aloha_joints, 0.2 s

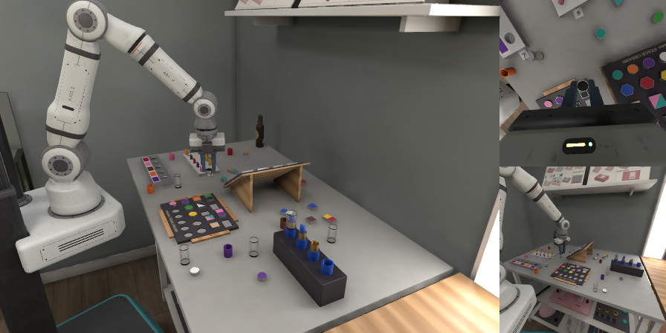R joints 33 14 121 12 45 -94, 432 -204 101, 9 11 -99, 79 -61 0, 21. Torso joints 438. Base. Camera -196 -1058 567, 63 66 -40, 72 -69 1
[0.577, 0.239, 2.119, 0.208, 0.777, -1.636, 0.19, 0.438, 0.000, 0.000, 0.000]

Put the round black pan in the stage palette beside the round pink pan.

[0.669, 0.180, 2.234, 0.201, 0.747, -1.758, 0.17, 0.438, 0.000, 0.000, -0.001]
